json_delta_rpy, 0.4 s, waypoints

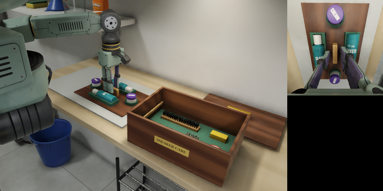R 629 142 52, 0 0 -100, -100 1 0, 30. Base. Camera 72 -437 462, 69 53 -49, 62 -79 3

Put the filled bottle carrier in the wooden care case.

{"arm": {"position": {"x": 0.3, "y": -0.1, "z": -13.3}, "rotation": {"roll": 0.0, "pitch": -0.1, "yaw": 0.0}}, "base": {"forward": 0.0, "left": -0.1, "turn_left": 0.0}}
